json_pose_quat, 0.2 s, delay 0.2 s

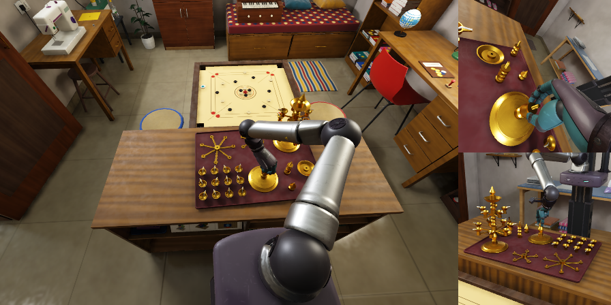R 487 -76 892, -1 0 -100, -73 -69 1, 19, tips 15 28 124, 24 62 125, 6 63 125, -10 43 56, -22 41 51. Base. Head -6 54. Camera 15 146 1712, 58 -6 -81, -10 -100 0
{"arm": {"position": [0.487, -0.076, 0.892], "rotation": [0.003, 0.919, -0.395, -0.002], "gripper": 0.019, "thumb": [0.015, 0.028, 0.124], "index": [0.024, 0.062, 0.125], "middle": [0.006, 0.063, 0.125], "ring": [-0.010, 0.043, 0.056], "little": [-0.022, 0.041, 0.051]}, "base": [0.000, 0.000, 0.000], "head": [-0.099, 0.951]}

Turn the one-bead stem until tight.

{"arm": {"position": [0.488, -0.075, 0.891], "rotation": [-0.001, 0.823, -0.568, -0.002], "gripper": 0.005, "thumb": [0.021, 0.059, 0.112], "index": [0.021, 0.047, 0.119], "middle": [0.006, 0.047, 0.118], "ring": [-0.010, 0.042, 0.056], "little": [-0.021, 0.041, 0.052]}, "head": [-0.099, 0.950]}
